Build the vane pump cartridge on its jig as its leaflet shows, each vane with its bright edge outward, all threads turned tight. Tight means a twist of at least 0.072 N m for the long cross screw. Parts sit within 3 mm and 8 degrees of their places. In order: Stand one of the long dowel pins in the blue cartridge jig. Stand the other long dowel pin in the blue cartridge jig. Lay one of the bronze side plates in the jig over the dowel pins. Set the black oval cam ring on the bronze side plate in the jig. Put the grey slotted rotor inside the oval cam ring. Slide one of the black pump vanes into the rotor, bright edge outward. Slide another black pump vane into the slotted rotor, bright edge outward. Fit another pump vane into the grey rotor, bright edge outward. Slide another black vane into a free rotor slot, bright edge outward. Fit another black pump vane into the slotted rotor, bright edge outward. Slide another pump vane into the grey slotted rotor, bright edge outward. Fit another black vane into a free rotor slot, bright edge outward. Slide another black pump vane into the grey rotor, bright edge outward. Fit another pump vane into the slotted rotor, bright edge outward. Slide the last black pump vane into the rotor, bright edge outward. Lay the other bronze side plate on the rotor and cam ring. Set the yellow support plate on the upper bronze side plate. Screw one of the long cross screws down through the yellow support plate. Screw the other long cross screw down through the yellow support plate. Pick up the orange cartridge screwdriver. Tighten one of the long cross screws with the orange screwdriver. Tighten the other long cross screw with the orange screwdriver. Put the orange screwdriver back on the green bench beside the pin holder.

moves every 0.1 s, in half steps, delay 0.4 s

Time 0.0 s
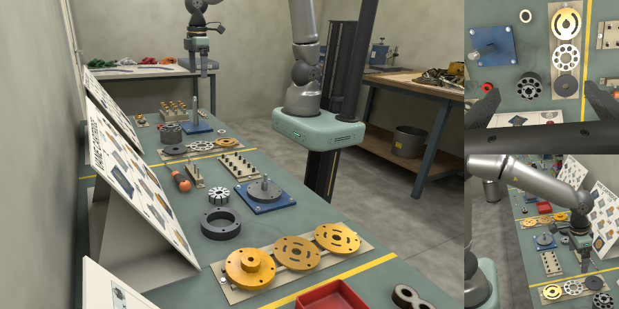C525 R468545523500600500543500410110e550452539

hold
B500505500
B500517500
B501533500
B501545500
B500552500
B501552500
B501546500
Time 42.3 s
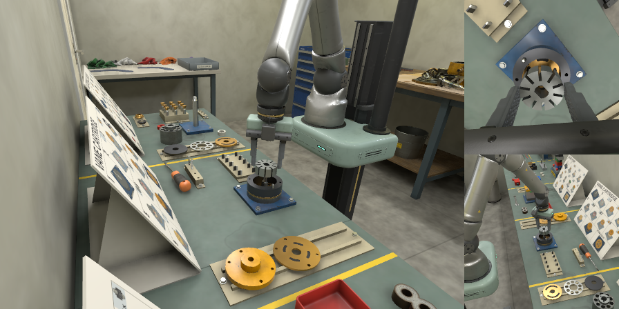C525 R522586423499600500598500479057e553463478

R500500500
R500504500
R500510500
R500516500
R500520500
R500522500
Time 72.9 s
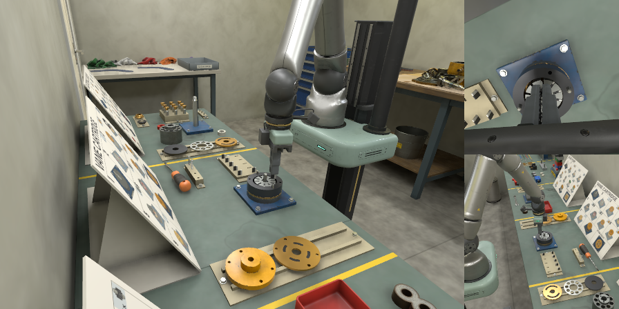C525 R528592424500600500512500401002e557463472

R500510500
R499510502
R499506502
hold
hold
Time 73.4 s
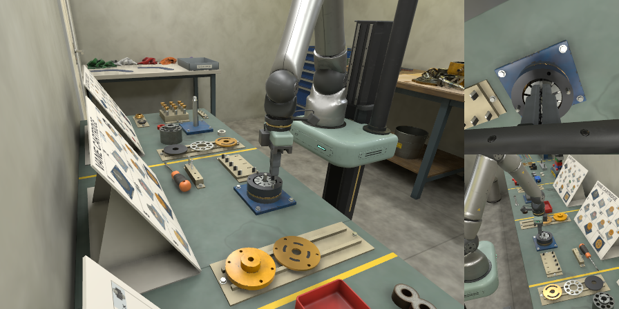C525 R528593423500600500512500401002e557464472

R500508500
R500514500
R500514500
R500510500
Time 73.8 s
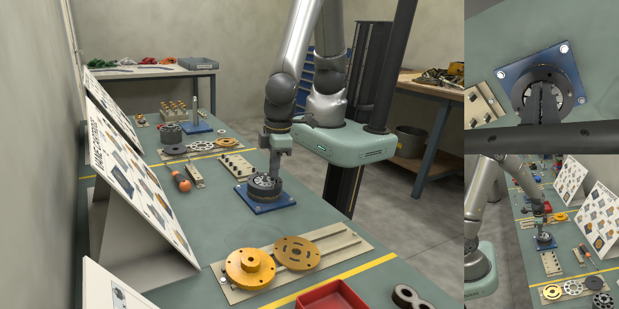C525 R528595424500600500512500401002e556464471

hold
R500502500500500500511
hold
hold
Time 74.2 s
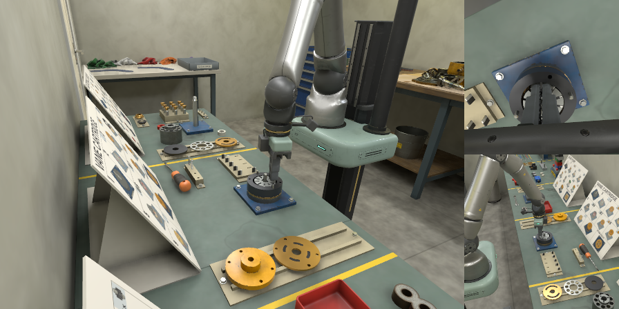C525 R528597424500600500512500401002e555466470

hold
hold
hold
R500496500
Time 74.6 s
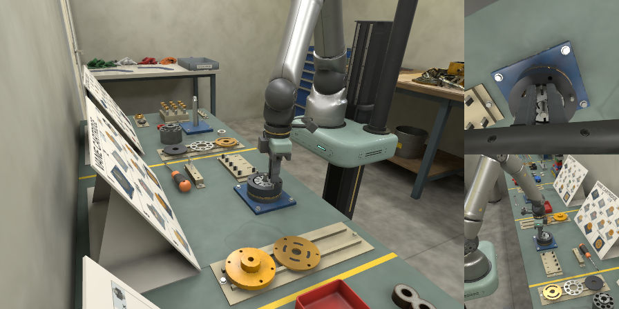C525 R528598424500600500512500401013e555466469

R500494503
R496496512500496500500
R491498526500492500500
R484500545500486500500
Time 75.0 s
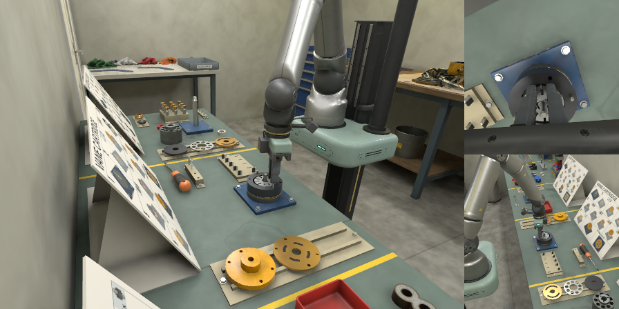C525 R528597424500600500512500401013e555466470

R478500563500482500500
R472500574500480500500
R471500578500478500500
R472508574500478500500
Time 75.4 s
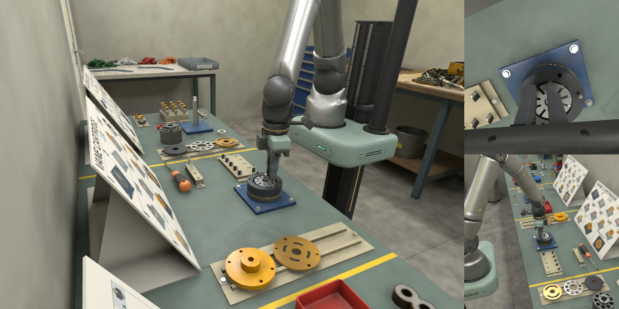C525 R526597430500600500519500402013e554464473

R477516565500482500500
R485524546500488500500
R490530530502492501500
R494528515502496501500
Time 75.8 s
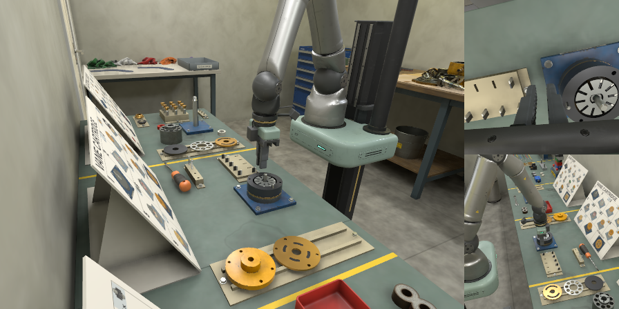C525 R520597447500600500534500406013e551461483

R498520503500498500500
R500512500
R501508498
hold
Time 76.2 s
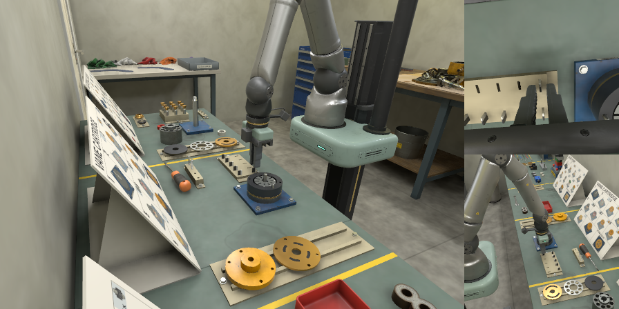C525 R518603454500600500541500409013e546464483

R500500500
hold
hold
R500500500500500500487
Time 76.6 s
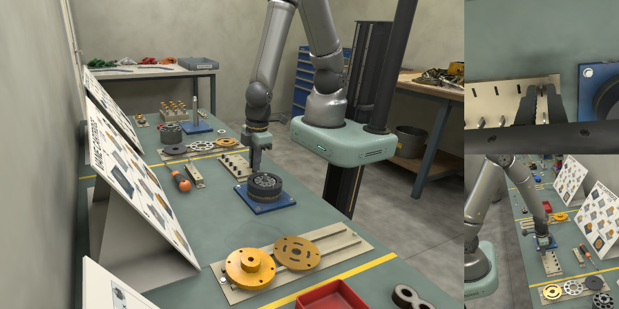C525 R518605454500600500541500409013e545465482

hold
hold
hold
R500498500
R500488500
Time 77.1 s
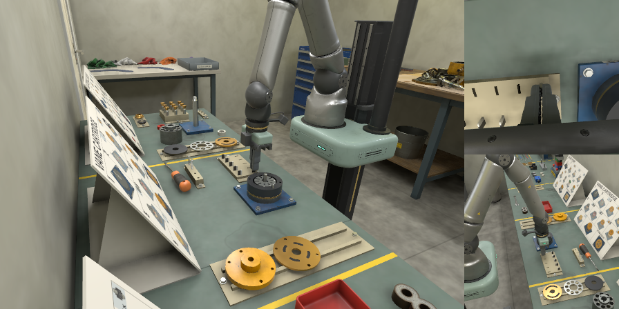C525 R518605454500600500541500409002e545465482

R501474498
R506456485500494500500
R512446464500488500500
R520454440500480500500
R527470420500472500500
R529486414500470500500
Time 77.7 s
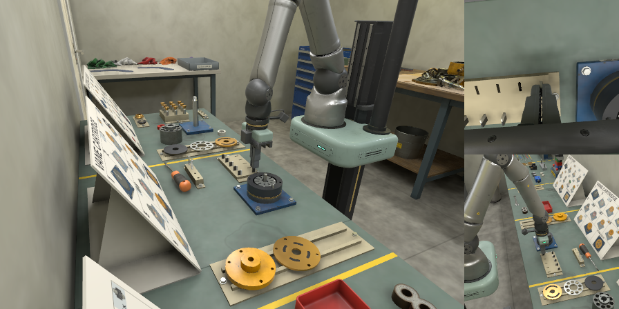C525 R518601454500600500542500409002e549462485

R527498420500472500500
R520502440500478500500
R514500461500486500500
R507500480
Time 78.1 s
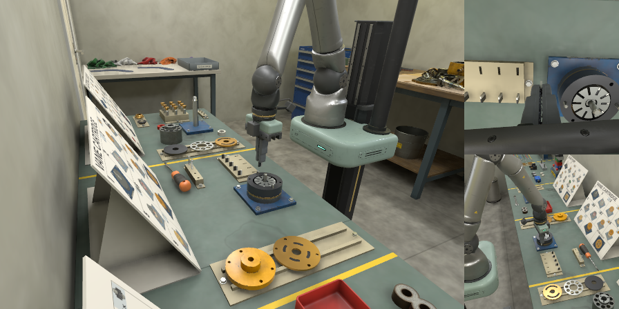C525 R523592439500600500557500418002e553461482

hold
hold
hold
R500504500
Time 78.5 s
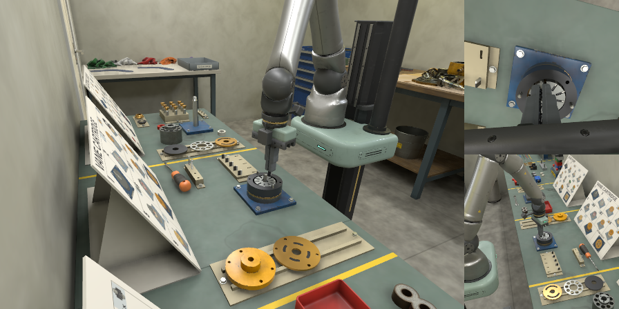C525 R527592427500600500568501427002e553463477

R500506500
R500510500
R500510500
R500506500
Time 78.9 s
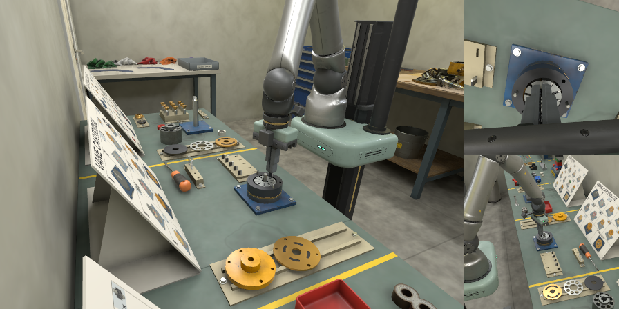C525 R527593427500600500568500427002e553463477

R500502500
hold
hold
R500508500
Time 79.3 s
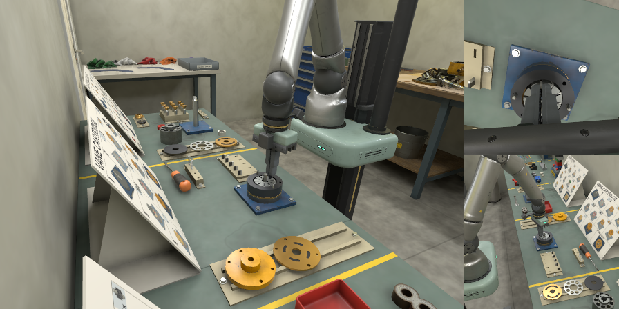C525 R527594427500600500568500427002e552464476

R500514500
R500514500
R500510500
hold
R500502500500500500511
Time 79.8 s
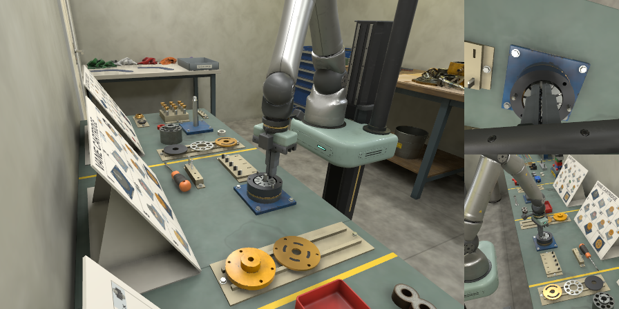C525 R527596427500600500568500427002e551465475

hold
hold
hold
hold
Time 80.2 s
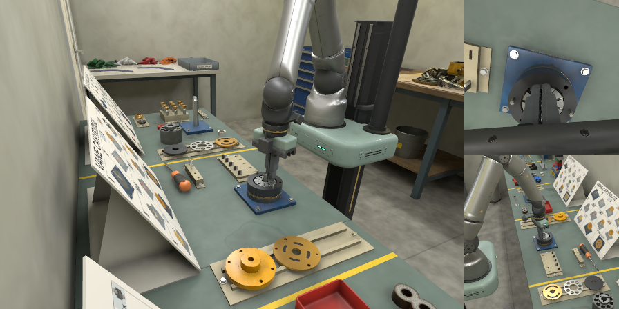C525 R527598427500600500568500427004e551465474

hold
R500492500
R499484502
R490482510500504500500
R480486520500508500500
R469492532500514500500
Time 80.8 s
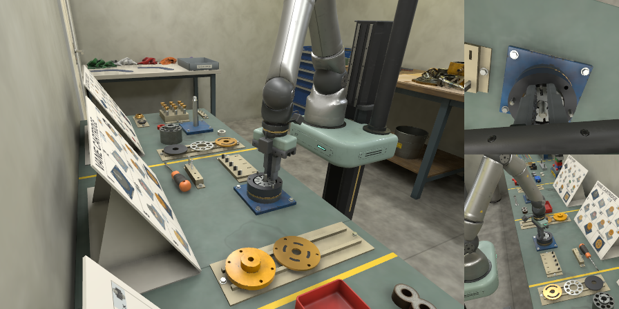C525 R527597427500600500568500427013e551465474

R459498545500520500500
R449500555500522500500
R444502558500524500500
R448510553500524500500
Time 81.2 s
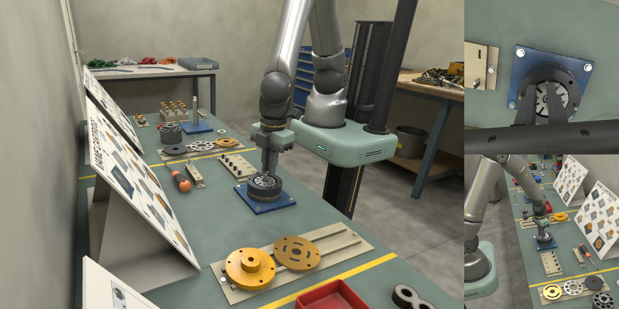C525 R524594430500600500565500424013e551463478

R457520545500520500500
R469534534500516500500
R479542522500510500500
R490536510
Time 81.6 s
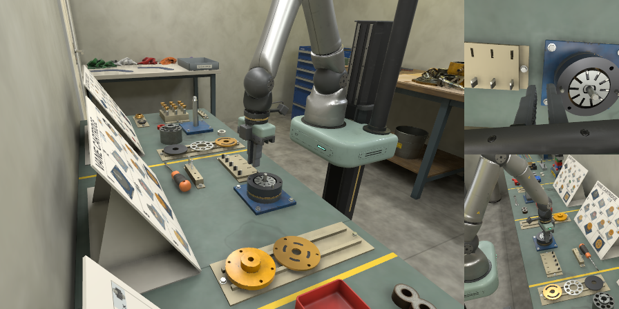C525 R512594442500600500550500414013e547463483

R498526503
R500516500
R501510498
R501504498
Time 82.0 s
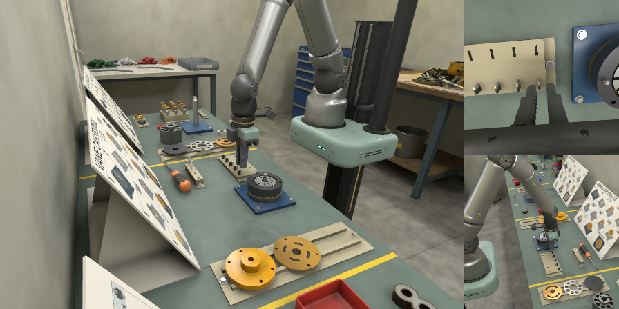C525 R506602449500600500541500409013e541467482

hold
hold
hold
R500500500500500500487
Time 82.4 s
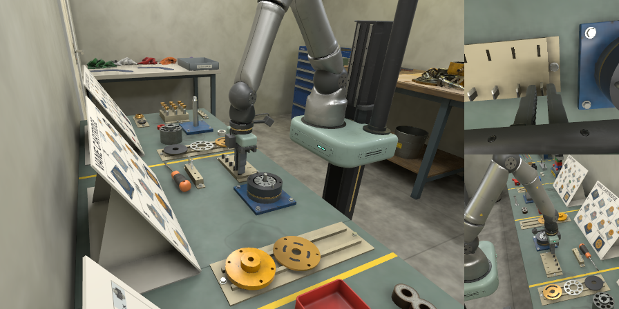C525 R506605449500600500541500409013e539468481

hold
hold
hold
R500494500
R500482500
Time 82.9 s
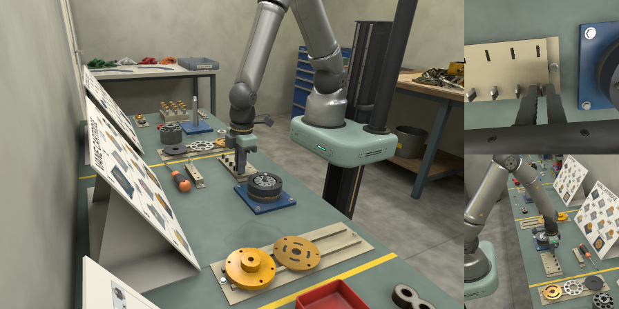C525 R506605449500600500541500409002e539468481

R505464496500494500500
R511446488500484500500
R521438476500468500500
R532438464500450500500
R539448454500438500500
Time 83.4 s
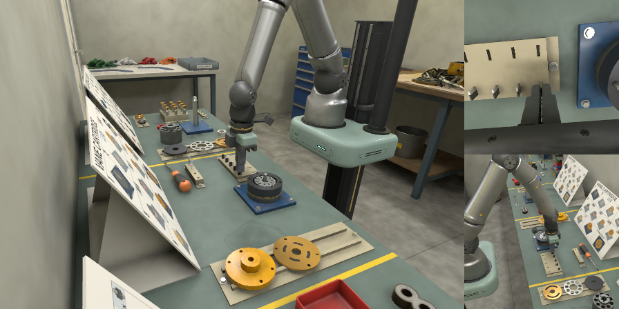C525 R506602449500600500542500409002e542466483

R544462448500430500500
R544484448501428498500
R542510454501436498500
R532526464500450500500
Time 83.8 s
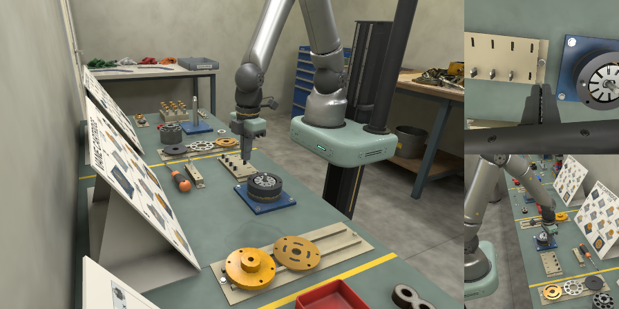C525 R512589442500600500567500426002e550460487

R522530474499464502500
R514526485498480499500
R505516494
R500508500
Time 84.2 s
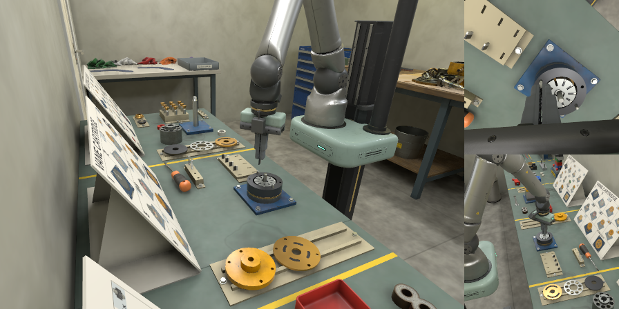C525 R521587431500600501595500468002e549462484

hold
hold
hold
R498502499
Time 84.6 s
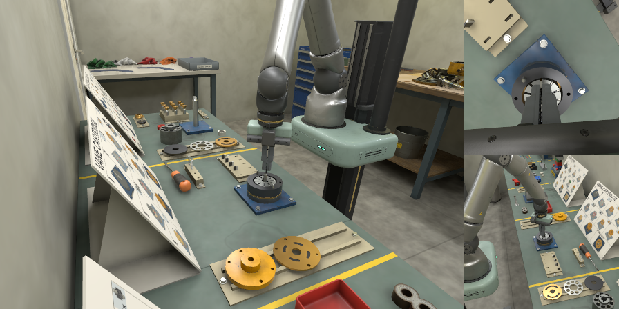C525 R523592428500600500598500481002e547464481

R498506499
R500510500
R502512501
hold
hold
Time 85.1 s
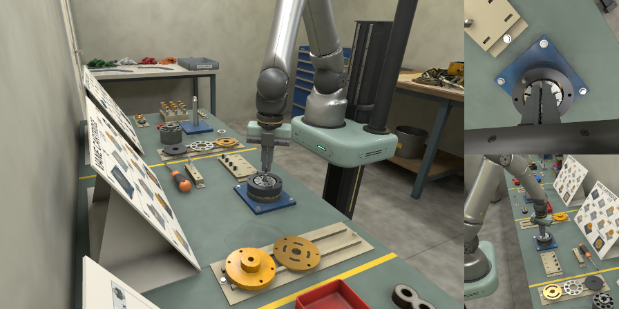C525 R523593428500600500598500481002e547464481

hold
R498508499
R498514499
R500514500
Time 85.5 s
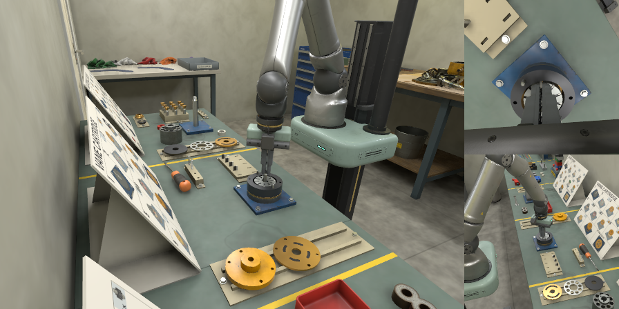C525 R523595429500600500598500481002e546465480

R502510501
hold
R500502500500500500511
hold
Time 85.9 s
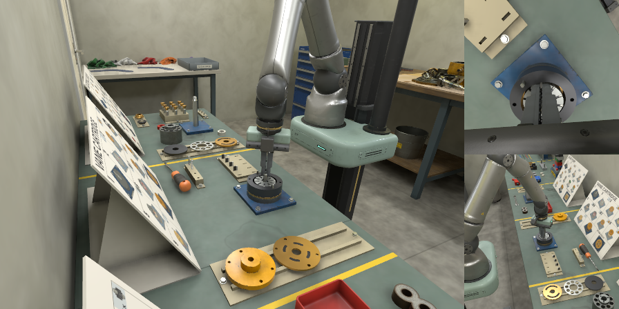C525 R523597428500600500598500481002e545466479

hold
hold
hold
hold
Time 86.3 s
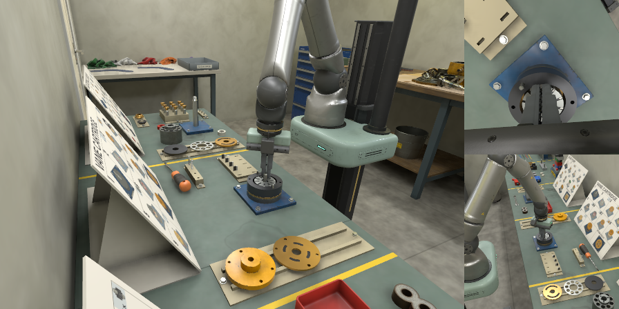C525 R523598429500600500598500481013e545466478

hold
hold
hold
R500492500
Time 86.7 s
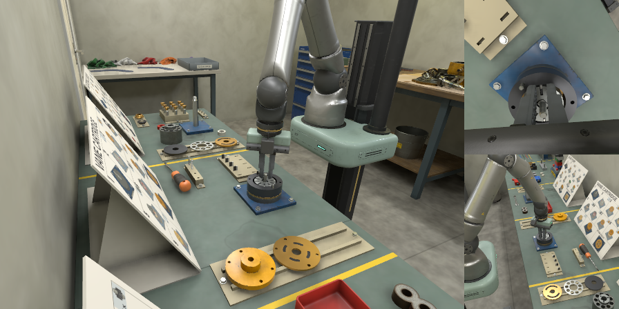C525 R523598429500600500598500481013e545466478

R500486500
R500484500
R497486500
R490490510500510500500
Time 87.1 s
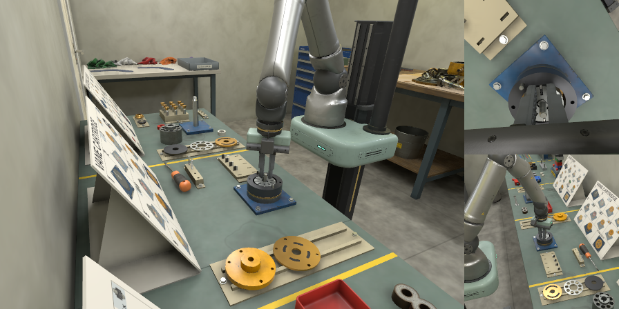C525 R523597429500600500598500481013e545466479

R482496524500524500500
R469500542500542500500
R457500558500558500500
R449500569500568500500
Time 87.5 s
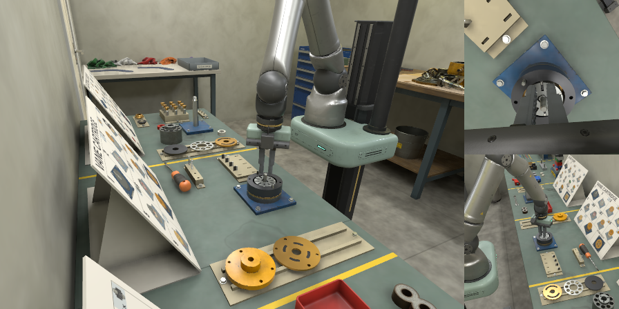C525 R522594429500600500597500478013e546464481

R445502571502572501500
R448510566502568501500
R457520558500558500500
R468532543500542500500
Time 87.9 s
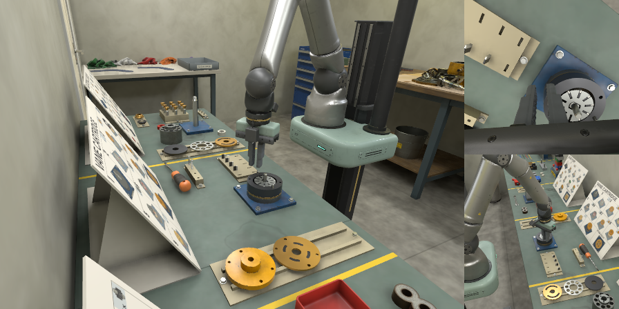C525 R514594442500600500580500440013e546463485

R478542529500528500500
R490538513
R498526503
R500516500
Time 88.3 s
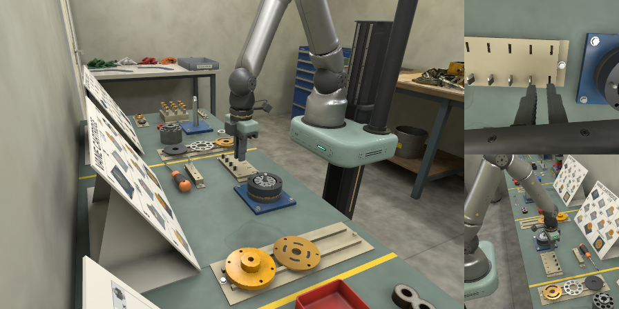C525 R504598455500600500546500411013e543464487

R498510499500500500500
hold
hold
hold
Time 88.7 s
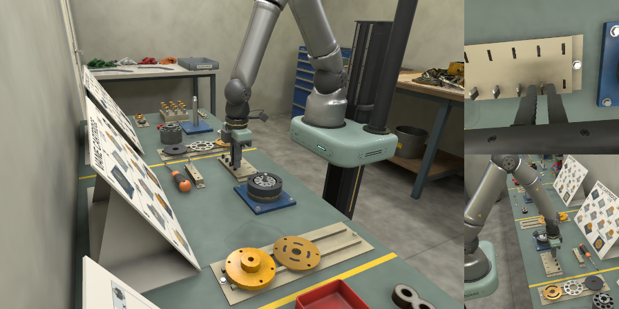C525 R503605456500600500541500409013e538467484

R500500500500500500487
hold
hold
hold
R500492500
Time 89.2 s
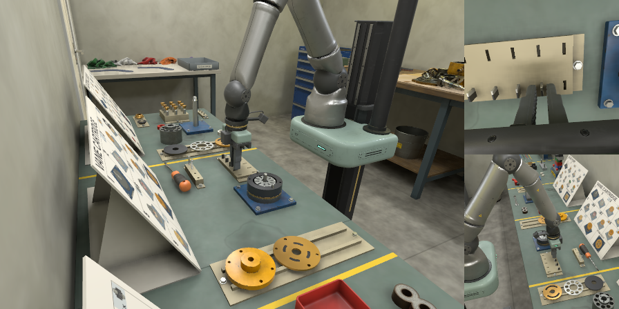C525 R503605456500600500541500409012e538468484

R500482500e509490514
R504464495500492500500e520482520
R510446487500478500500e532474524
R518438473500460500500e536472525
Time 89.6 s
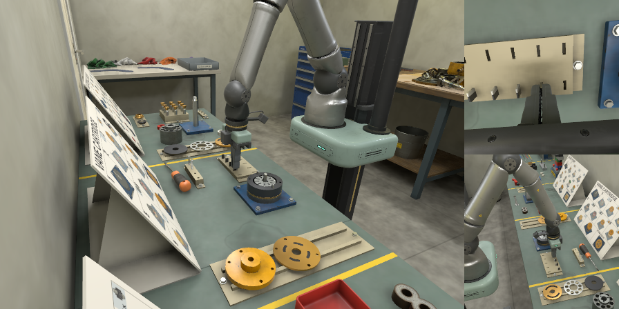C525 R503605456500600500541500409002e538467485

R524438461500438500500e533476522
R529448452500422500500
R535464446500410500500
R536480442500404500500
